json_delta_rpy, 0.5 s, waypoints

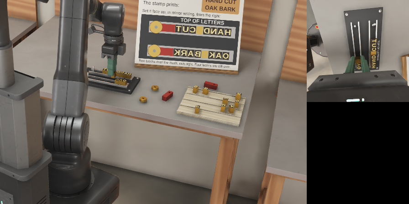R 506 127 916, 0 0 -100, 98 22 0, 17. Camera -920 -749 1800, 77 38 -52, 48 -88 7

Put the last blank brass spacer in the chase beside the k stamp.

{"arm": {"position": {"x": 0.2, "y": -1.6, "z": -2.2}, "rotation": {"roll": 0.0, "pitch": 0.0, "yaw": -0.1}, "grip": 0.10}}
